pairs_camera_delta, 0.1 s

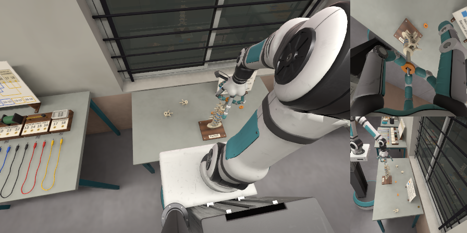R 269 -84 737, 1 48 88, 100 4 -4, 29, tips 0 -23 132, 93 -30 143, 13 18 132, -13 18 132, -102 -33 138. Base. Camera 981, 0 -48 -88

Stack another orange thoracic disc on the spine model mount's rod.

position x=+1 y=+8 z=+13 rotation rx=-0.5 ry=+4.4 rz=-2.4 grip=-15 thumb thumb_x=+0 thumb_y=+1 thumb_z=-1 index index_x=+0 index_y=+0 index_z=+0 middle middle_x=-2 middle_y=-2 middle_z=-1 ring ring_x=+2 ring_y=-2 ring_z=-1 little little_x=+0 little_y=+0 little_z=+0 | base forward=+0 left=+0 turn_left=+0.0
